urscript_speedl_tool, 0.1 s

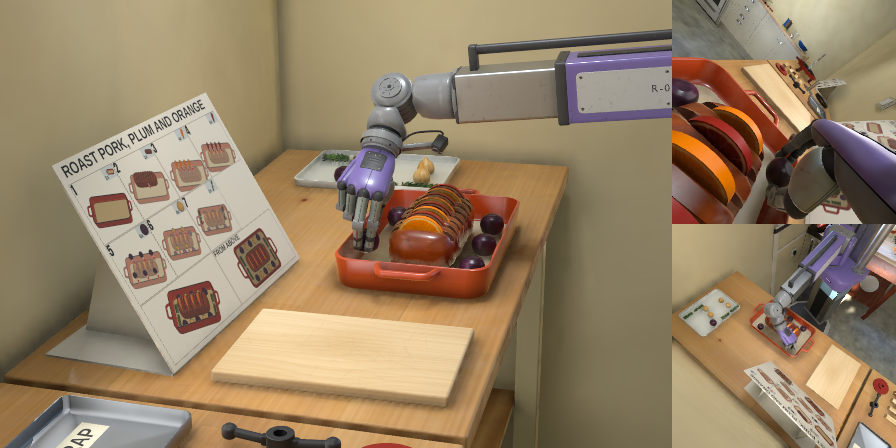R 35 591 1607, -18 98 -6, -25 -11 -96, 32, tips 15 22 122, 24 69 123, 6 69 123, -8 29 66, -17 31 59. Base. Camera 648, -1 33 94, 100 2 0

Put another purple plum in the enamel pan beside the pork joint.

speedl(in_tool([0.007, -0.007, 0.068, 0.00, 0.00, 0.00]), a=5)
rq_move(207)
set_thumb([0.000, 0.000, 0.000])
set_index([0.000, 0.000, 0.000])
set_middle([0.000, 0.000, 0.000])
set_ring([0.000, 0.000, 0.000])
set_little([0.000, 0.000, 0.000])
set_base([0.000, 0.000, 0.00])
